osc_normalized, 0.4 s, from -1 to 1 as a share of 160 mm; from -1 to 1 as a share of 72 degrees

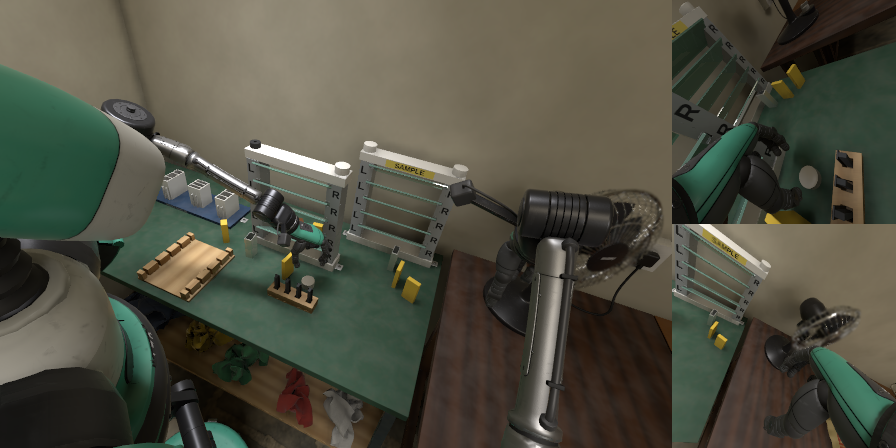R 599 -174 361, 1 -2 -100, 96 27 1, 66, tips 15 6 125, 23 87 126, 6 87 126, -10 40 66, -21 39 60. L 512 243 83, 0 -1 -100, -95 30 -1, 54, tips 15 -12 124, 24 -81 125, 6 -82 125, -9 -40 66, -21 -39 59. Base. Camera 159 -281 721, 50 61 -62, 82 -57 10

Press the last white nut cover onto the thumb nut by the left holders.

[0.000, 0.000, 0.000, 0.000, 0.000, 0.000, -0.36, 0.000, 0.000, 0.000, 0.000, 0.000, 0.000, 0.000, 0.000, 0.000, 0.000, 0.000, 0.000, 0.000, 0.000, 0.000, -0.004, 0.003, -0.308, -0.001, -0.008, 0.000, -0.13, 0.000, 0.000, 0.000, 0.000, 0.000, 0.000, 0.000, 0.000, 0.000, 0.000, 0.000, 0.000, 0.000, 0.000, 0.000, 0.000, 0.000, 0.000]
